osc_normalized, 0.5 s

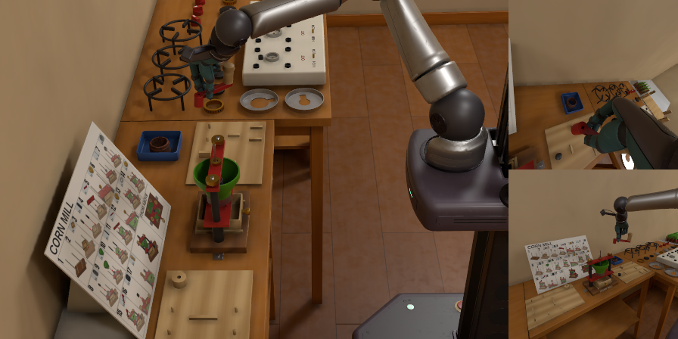R 620 -143 270, 1 1 -100, 63 -77 0, 10, tips 14 32 126, 22 56 127, 6 57 124, -10 40 66, -22 39 59. Base. Camera 390 1398 1279, 6 -78 -63, -100 -4 -5

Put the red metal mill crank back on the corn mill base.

[-0.159, 0.431, 0.072, 0.005, 0.011, -0.538, 1.00, -0.014, -0.023, 0.003, 0.000, 0.000, 0.000, 0.005, -0.004, -0.006, 0.000, 0.000, 0.000, 0.000, 0.000, 0.000, 0.000, 0.000, 0.000]
